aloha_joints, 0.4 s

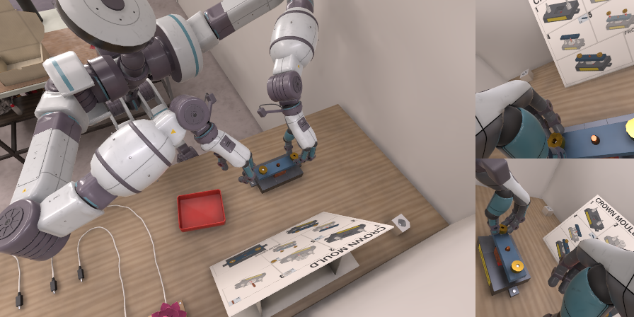R joints 129 31 -73 124 68 -89 66, 624 66 152, 0 0 -100, 91 41 0, 44, tips 22 26 153, 34 90 155, 9 90 154. L joints 4 121 33 127 73 -56 75, 674 295 90, -1 -2 -100, -99 -13 1, 18, tips 22 -38 153, 34 -76 155, 9 -76 154. Torso joints 283. Base. Camera 945 -183 854, -42 34 -84, 61 79 2
[0.069, 2.112, 0.569, 2.215, 1.269, -0.982, 1.313, 0.15, 0.022, -0.038, 0.153, 0.034, -0.076, 0.155, 0.009, -0.076, 0.154, 2.252, 0.544, -1.280, 2.158, 1.185, -1.560, 1.150, 0.37, 0.022, 0.026, 0.153, 0.034, 0.090, 0.155, 0.009, 0.090, 0.154, 0.283, 0.000, 0.000, 0.000]

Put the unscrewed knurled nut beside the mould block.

[0.014, 2.305, 0.610, 2.193, 1.330, -1.286, 1.922, 0.02, 0.024, -0.062, 0.145, 0.032, -0.063, 0.150, 0.008, -0.065, 0.150, 2.253, 0.544, -1.280, 2.157, 1.185, -1.560, 1.150, 0.37, 0.021, 0.025, 0.153, 0.034, 0.090, 0.155, 0.009, 0.090, 0.155, 0.283, 0.000, 0.000, 0.000]
